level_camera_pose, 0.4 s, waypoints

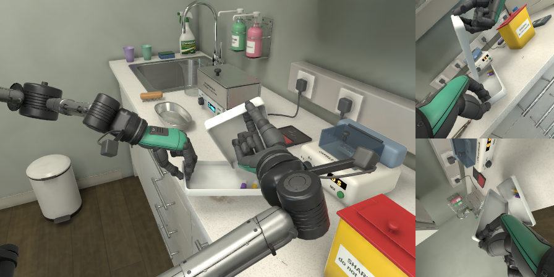R 75 217 472, -33 -51 79, 14 80 58, 0, tips 15 40 125, 25 50 126, 7 53 125, -10 43 56, -22 42 51. L -58 404 536, 27 96 6, -95 28 -12, 0, tips 15 -40 123, 24 -53 125, 8 -52 126, -10 -43 56, -22 -42 51. Camera 491, 0 50 87, 100 1 0
R519554368467449579514580558000t500500500i500500500m500500500r500500500l500500500 L486601384527596506405528488000t500500500i500500500m500500500r500500500l500500500

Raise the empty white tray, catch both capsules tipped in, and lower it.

R518553369465451580514582556000t508529487i494483491m499491496 L487602385527596507405528487000t500479491i497511495m496514491
